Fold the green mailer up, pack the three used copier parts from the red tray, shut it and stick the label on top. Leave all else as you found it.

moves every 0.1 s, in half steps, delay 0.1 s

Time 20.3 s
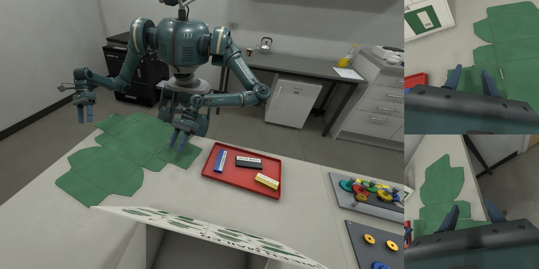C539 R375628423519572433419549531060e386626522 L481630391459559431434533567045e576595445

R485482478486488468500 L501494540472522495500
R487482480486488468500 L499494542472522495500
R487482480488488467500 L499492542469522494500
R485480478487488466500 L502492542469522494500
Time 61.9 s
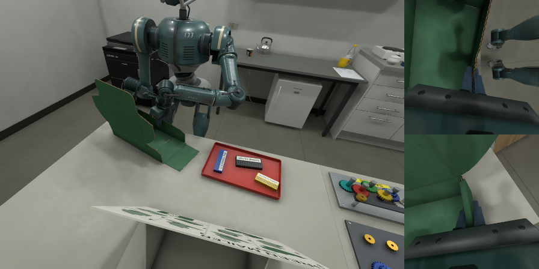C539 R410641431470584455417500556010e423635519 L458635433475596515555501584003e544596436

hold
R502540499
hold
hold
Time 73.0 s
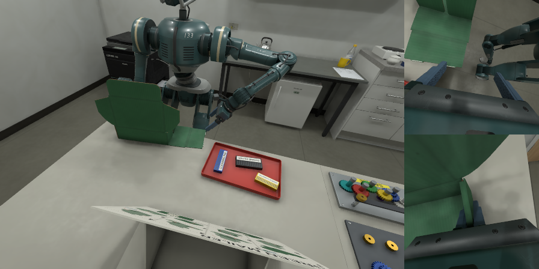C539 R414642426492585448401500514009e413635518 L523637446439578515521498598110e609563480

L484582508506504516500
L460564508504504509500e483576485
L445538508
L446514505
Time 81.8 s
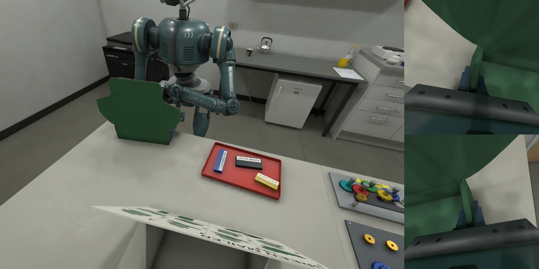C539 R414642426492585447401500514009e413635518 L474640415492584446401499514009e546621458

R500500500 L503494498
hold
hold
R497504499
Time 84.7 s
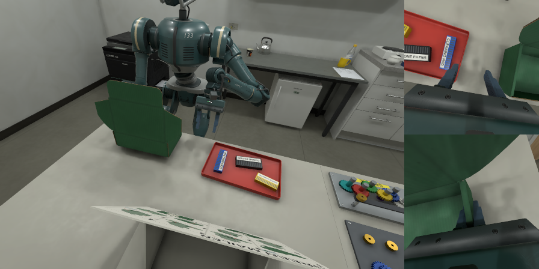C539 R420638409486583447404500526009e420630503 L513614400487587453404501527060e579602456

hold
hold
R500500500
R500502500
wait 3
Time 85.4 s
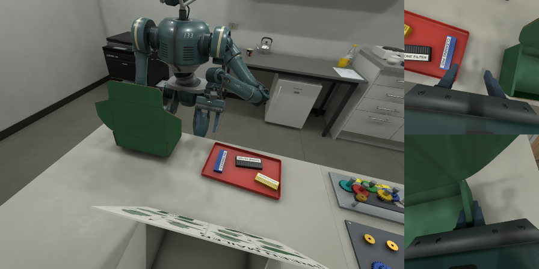C539 R420638409486583447404500526009e420630503 L513614400487587453404501527060e579602456

B500502500
B501507499
B501514497
B502522495
B503528494
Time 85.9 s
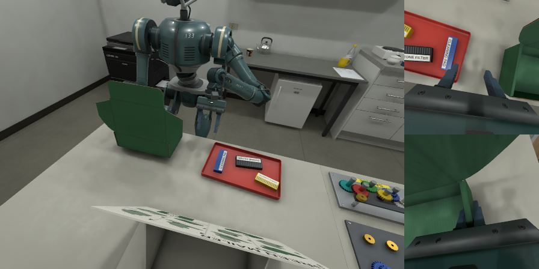C539 R422638408485583447404500527009e425630501 L516614399487588453404501528060e583602453

B504532494
B504533494
B503533493
B503531493
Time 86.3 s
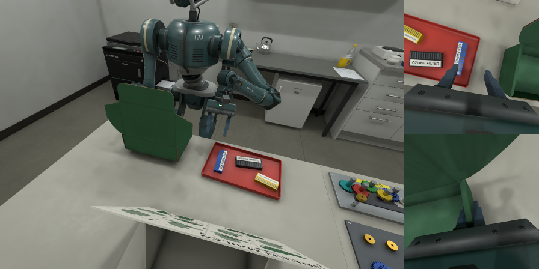C539 R434638404484583447404500529009e437630497 L528614392486587454405501530060e595602446

B503527494
B502521496
B501514498
B501507499
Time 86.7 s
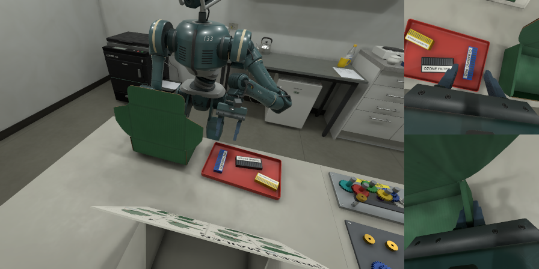C539 R441638401483583447405500530009e445630495 L534614388486588454405501531060e602602441

hold
hold
hold
hold
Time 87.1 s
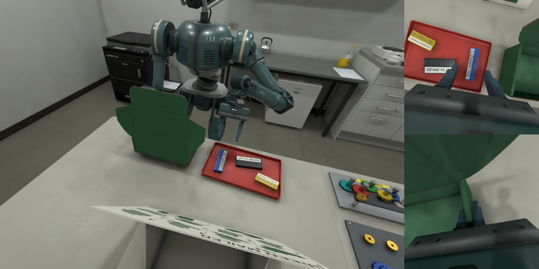C539 R442638401484583447405500530009e446630494 L535614388486587454405501531060e603602441

hold
R500508500 L508504497502516499515
R500514500 L516508494503530498500
R500518500 L520510491503536498500
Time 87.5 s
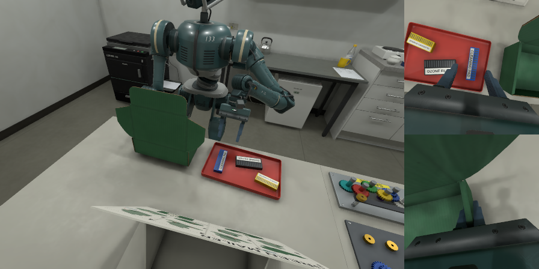C539 R442639401484583447405500530009e446631495 L537615387482588456409502541071e606600442

R500518500 L519510492503538498500
L517508493502538496500
R500508500 L517508493502538496500
L519510492502538496500
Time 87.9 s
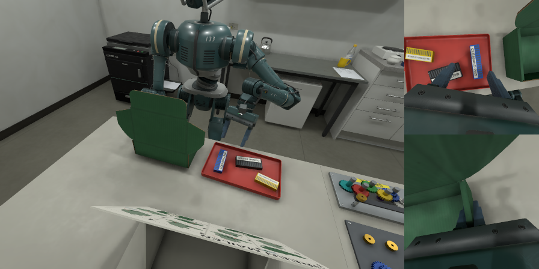C539 R442641401484584448405500530009e446631495 L540617386474590464424504565075e611597445

L519510492505538497500
L520510494505538497500
L520508494502538496500
L520508494502538496500
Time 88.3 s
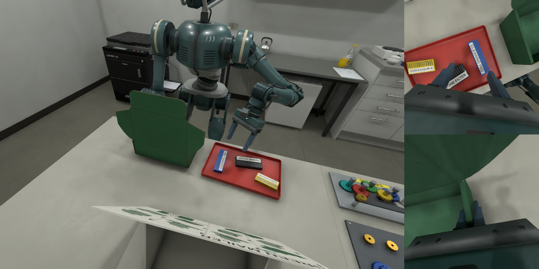C539 R442641401484584448405500530009e446631495 L545619384468592476448504585075e614594446

L520508494502538496500
L520510494503538498500
L520510494502536496500
L520508494502536496500
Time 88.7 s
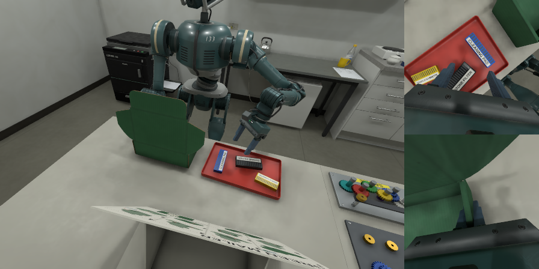C539 R442641401484584448405500530009e446631495 L549621383466593486469503595075e614592445

L520508494504538495500
L520508494504538495500
L520508494502538496500
L522508493502538496500
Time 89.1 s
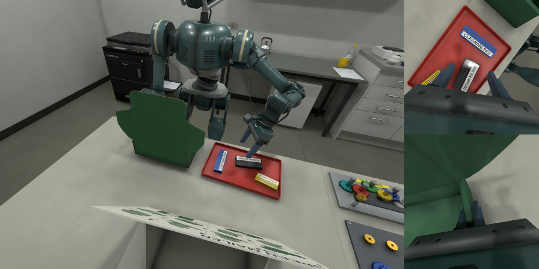C539 R442641401484584448405500530009e446631495 L553623382467594497497502600075e612591442

L522508493502536496500
L512506497502522499500
L504502499
hold
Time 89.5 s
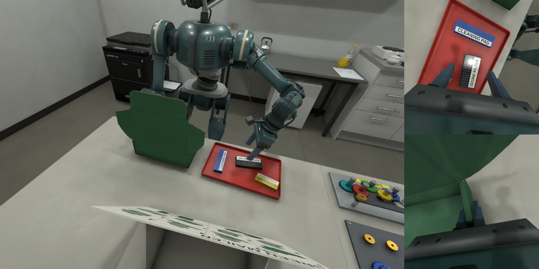C539 R442641401484584448405500530009e446631495 L556624381469595504513500599075e611591440

hold
hold
hold
R500504500 L499500498
hold
L497500499
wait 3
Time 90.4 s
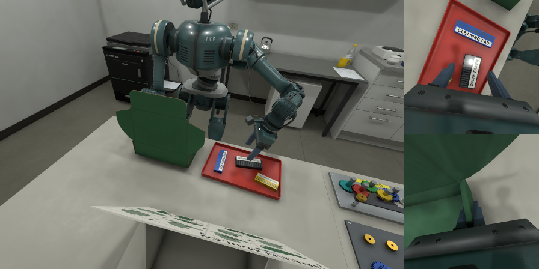C539 R442641401484584448405500530009e446631495 L556624381469595504513500599075e611591440

R500500500500500500500
hold
hold
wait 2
R500500500500500500531 L504530502
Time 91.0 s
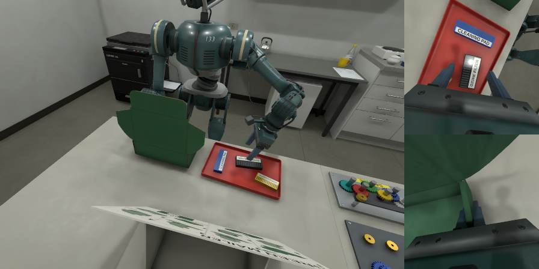C539 R442641401484584448405500530009e446631495 L556624381469595504513500599075e611591440

L508560504
L508568504
L504558502
L501548502
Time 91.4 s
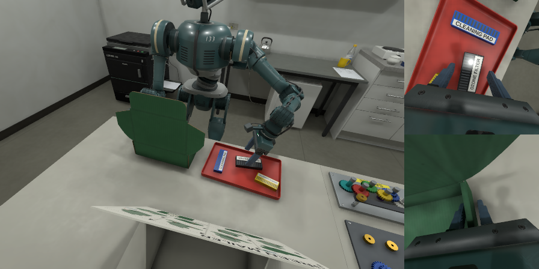C539 R442641401484584449405500530040e446631495 L557636381469595504513500599075e611594443

L501538502
L500522500
hold
hold
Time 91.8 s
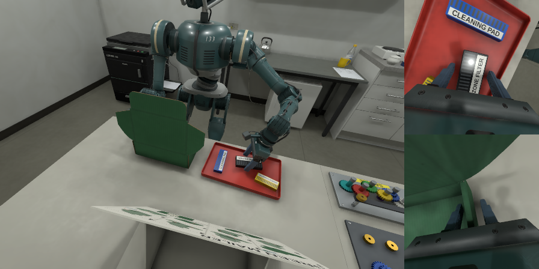C539 R442641401484584449405500530040e446631495 L557642381469595504513500599075e611596444

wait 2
L500500500500500500460
L500500500500500500460
L500500500500500500460
L500500500500500500460
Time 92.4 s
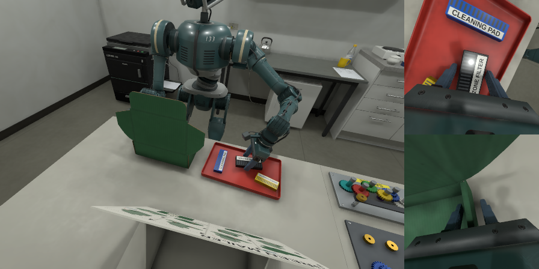C539 R442641401484584449405500530040e446631495 L557641381469595504513500599057e611596444

L500500500500500500460
L500500500500500500490
L500500500500500500490
L500500500500500500490
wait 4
R505462514496500501500 L499456498
R508422530 L494414499502498499500
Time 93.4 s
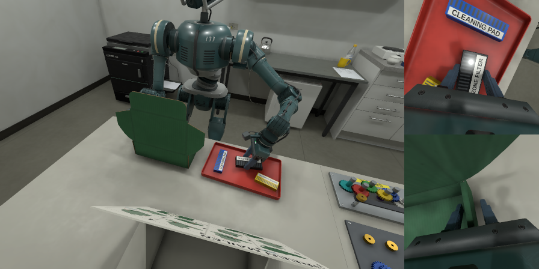C539 R442641401484584449405500530040e446631495 L557641381469595504513500599054e611595444

R504400538497494499500 L469406504501486497500
R497406536500488500500 L441430509501474497500
R485430527498478501500 L423450511500466500500
R475454520497468499500 L419464511500464500500
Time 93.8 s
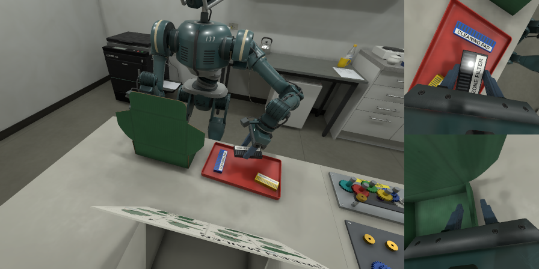C539 R442621409487583446403501524040e443629491 L549623382470595500500500600054e608593439

R467472515497462499500 L415474514500464500500
R465478512496462501500 L414478515499464498500
R466482511496462501500 L415484516499462498500
R466484511497462499500 L413490518502462499500
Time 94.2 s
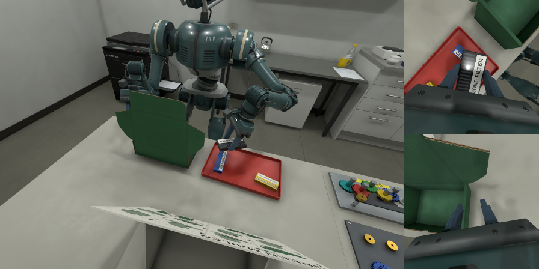C539 R435615412504581442400501494040e434628492 L529618386471595490470501595054e598596434

R466484511497462499500e445488508 L411496519500462500500
R468484510496464501500e431482513 L411496519499462498500
R470482508496464501500e428476515 L414498522499462498500
R470482506497462499500e431472513 L414498522500462500500e432496474
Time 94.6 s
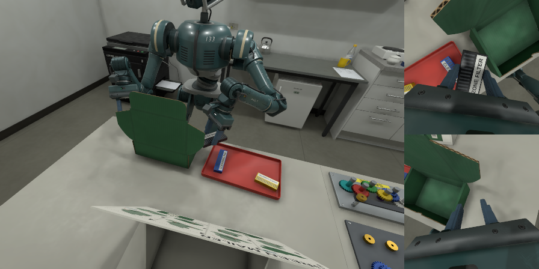C539 R428611414520580444406500467040e421624495 L510617390474595483445500584054e583600428

R471482500496462498500e433468509 L414502522500462500500e430492475
R473482496496462498500e438464505 L412500520499462498500e426486475
R477482491496462498500e444460499 L412500520499462498500e421484479
R480480485495462496500e448456491 L415498521497462499500e422476480
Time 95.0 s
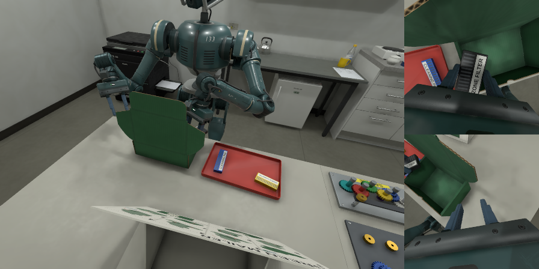C539 R423608414534579449417501445040e408616495 L494617394479595477427500568054e567597423

R483478478497464495500e456452484 L415500521498462501500e418476485
R483476475497464495500e462448475 L414500522498462501500e410482495
R485476471495462496500e470446470 L414502522500462500500
R486478468495462496500e475444464 L418510521500466500500
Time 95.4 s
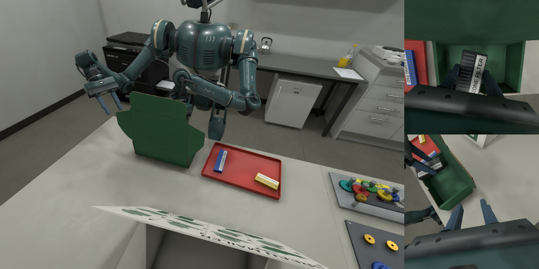C539 R419603409550576458435502424040e400605491 L475617399486595472411500545054e548593422

R485478467497464495500e480440460 L443544512498476501500
R486478468497464495500e487436456 L468580502498486501500
R486476468495464496500e499436448 L488596496
R487478470495466496500e506436448 L495590496
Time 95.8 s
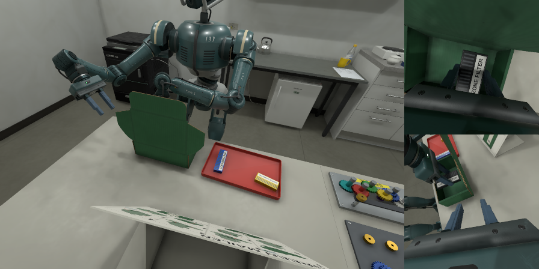C539 R416598403563572472458501409040e397592481 L464629401491595471405500530054e540598427

R490486482498478497500 L501570497
L502546499
L500522500
hold
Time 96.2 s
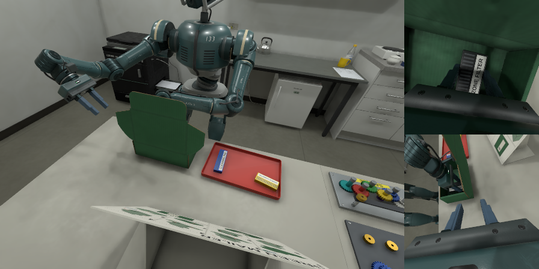C539 R414595400568571479470500405040e398586477 L464642400490595470405500530054e542602429

hold
L500502500502500499519
hold
hold
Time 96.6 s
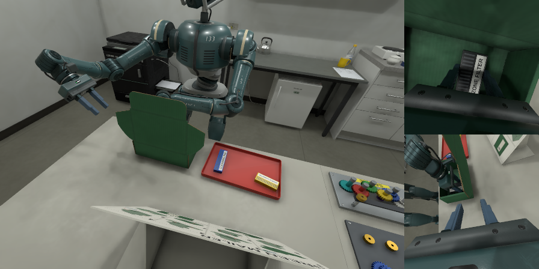C539 R414595400567571479470500405040e398587477 L464642400490595470405500530059e542602429

hold
hold
hold
L501492502
L502456506
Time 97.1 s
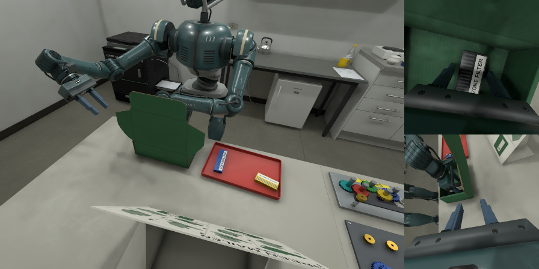C539 R414595400567571479469500405040e398587477 L464642400491595471405500530073e541602429

L506416508
L511396509500498500500
L523404506500492500500e506462477
L558438493499482498500e539462469
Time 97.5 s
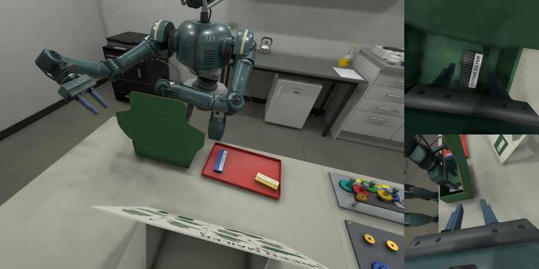C539 R414595400567571479469500405040e398587477 L467623402491595470404499528073e541595425

L591474477499470498500e577460465
L608496471500464500500e599458467
L610502470502464499500e600452473
L608502471502464499500e597452483
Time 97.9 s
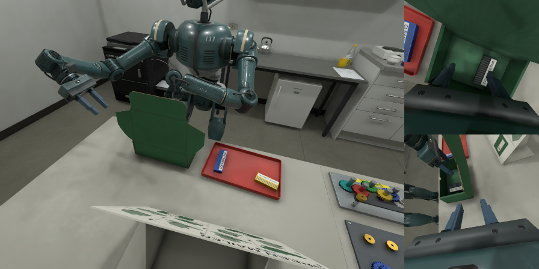C539 R414595400567571479470500405040e398587477 L487619397498595469400500506073e560586418

L608500471502464499500e592470496
L606500472500466500500e585488508
L606502472500466500500e578500515
L606502472501464497500e574496517
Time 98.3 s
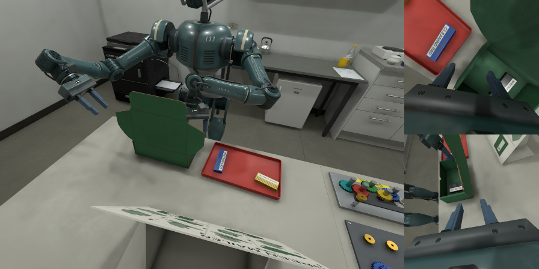C539 R414595400567571479469500405040e398587477 L510619391505595469402499480073e579582419

L606502472502464499500
L603502467500464500500
L601504461500466500500
L597506451499466498500
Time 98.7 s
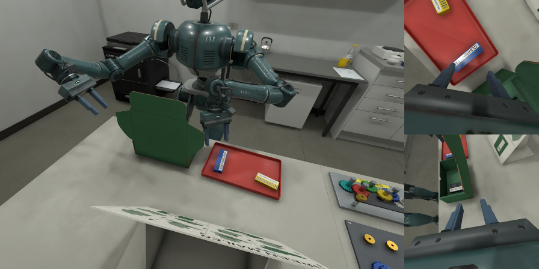C539 R414595400567571479469500405040e398587477 L532620384513595472410499455073e593581424

L593508445499464498500
L590510440500464500500
L588512438500466500500e524488510
L587510439500466500500e516486506
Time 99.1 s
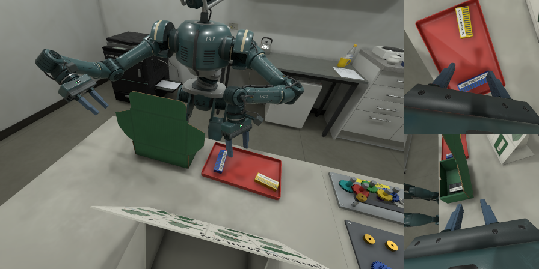C539 R414595400567571479469500405040e398587477 L551622371520595477425500434073e600580427

L587510439499466498500
L586510437499466498500
L581510441499468498500
L550504464499480498500
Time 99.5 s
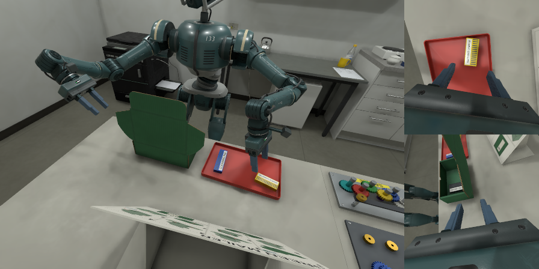C539 R414595400567571479469500405040e398587477 L570624358525595483444500417073e601578427

L518500488
hold
hold
L502532499500502500487
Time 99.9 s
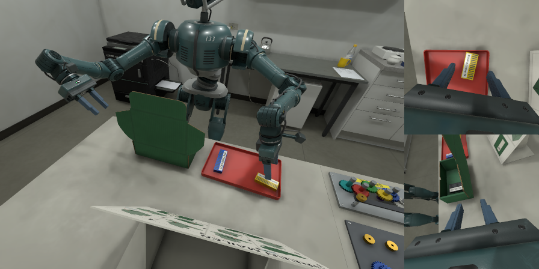C539 R414595400567571479469500405040e398587477 L572624357526595483446500416073e600578427

L503562498
L503568498500502500500
L502556499498502501500
L501546502
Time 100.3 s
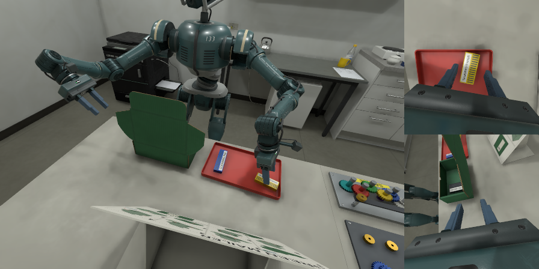C539 R414595400567571479469500405040e398587477 L573636356526595483445500417060e600583428

L501538502
L500522500
hold
L500500500
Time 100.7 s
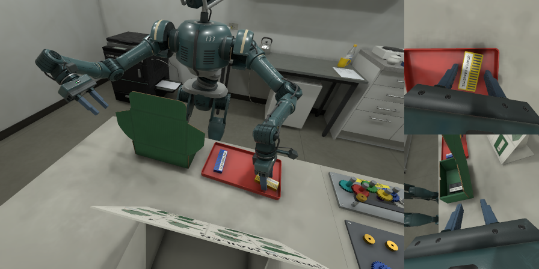C539 R414595400567571479469500405040e398587477 L573641356526595483445500417060e599585428

hold
L500500500500500500460
L500500500500500500460
L500500500500500500460
L500500500500500500460
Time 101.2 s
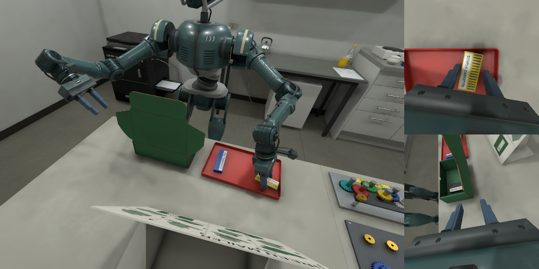C539 R414595400567571479469500405040e398587477 L573641356526595483445500417044e599585428

L500500500500500500460
hold
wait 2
L498454501e508474494
L492414506502504499500e513462494
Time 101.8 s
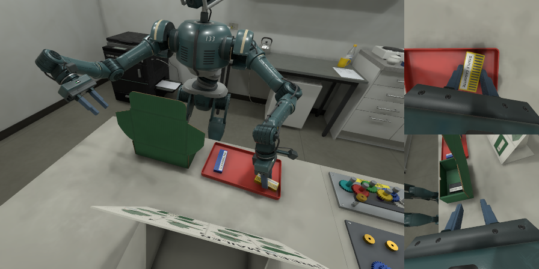C539 R414595400567571479469500405040e398587477 L573641357526595483445500417039e600583428

L468410521500516500500
L442440539501528502500
L426462552502534499500
L420474556502536499500
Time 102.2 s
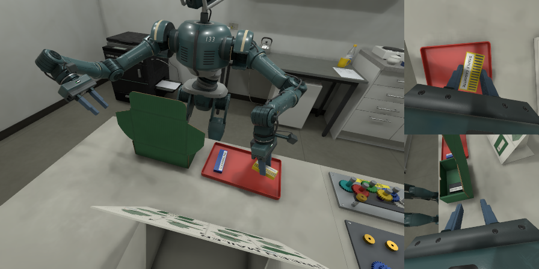C539 R414595400567571479469500405040e398587477 L562624364523595478431500428039e602579428

L417480559501538502500
L417482559501538502500
L417482559501538502500
L415484557501538502500e476498485
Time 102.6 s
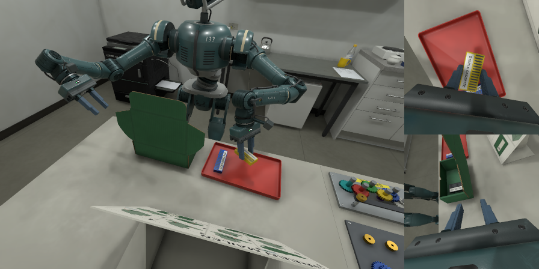C539 R414595400567571479470500405040e398587477 L545620376516595473414500449039e600580427

L414484551500538500500
L412488545500538500500
L406492539503538501500
L404496533503538501500
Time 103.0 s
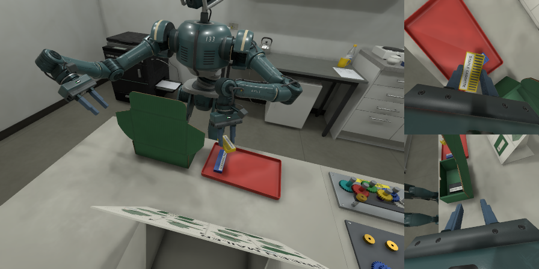C539 R414595400567571479470500405040e398587477 L526617386508595470403500475039e591581423

L402498530500538500500
L400500527498538501500e435500479
L400500527500538500500e433494480
L400500527500538500500
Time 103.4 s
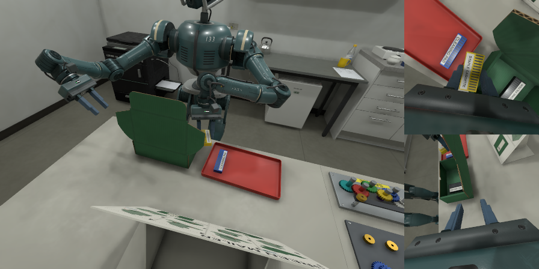C539 R414595400567571479469500405040e398587477 L507617392500595469400500500039e577581418

L400500527501538502500
L406508525501536502500
L431544515500528500500
L460580505498516501500
